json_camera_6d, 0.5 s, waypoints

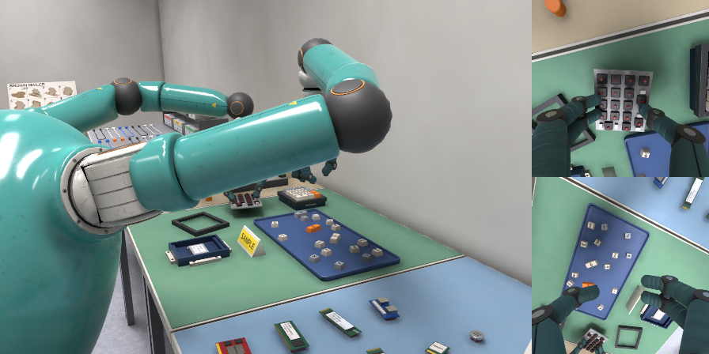R 103 2 925, 2 96 26, -63 22 -75, 51, tips 0 -35 132, 12 33 133, -12 33 133. L -59 45 1238, 3 97 26, 99 -7 13, 50, tips 0 34 145, 12 -34 146, -12 -34 146. Base. Camera 417, -3 -97 -26
{"right": {"position": [0.103, 0.002, 0.925], "rotation": [0.778, 0.146, -0.611, -0.628, 0.218, -0.747], "gripper": 0.051, "thumb": [0.000, -0.035, 0.132], "index": [0.012, 0.033, 0.133], "middle": [-0.012, 0.033, 0.133]}, "left": {"position": [-0.059, 0.045, 1.238], "rotation": [-0.141, -0.251, 0.958, 0.989, -0.069, 0.127], "gripper": 0.050, "thumb": [0.000, 0.034, 0.145], "index": [0.012, -0.034, 0.146], "middle": [-0.012, -0.034, 0.146]}, "base": [0.000, 0.000, 0.000]}

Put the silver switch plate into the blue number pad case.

{"right": {"position": [0.102, 0.002, 0.924], "rotation": [0.778, 0.147, -0.611, -0.628, 0.219, -0.747], "gripper": 0.051, "thumb": [0.000, -0.035, 0.132], "index": [0.012, 0.034, 0.133], "middle": [-0.012, 0.033, 0.133]}, "left": {"position": [-0.099, 0.049, 1.132], "rotation": [0.375, -0.252, 0.892, 0.926, 0.063, -0.371], "gripper": 0.036, "thumb": [0.000, 0.024, 0.143], "index": [0.012, -0.026, 0.145], "middle": [-0.012, -0.026, 0.145]}, "base": [0.000, 0.000, 0.000]}
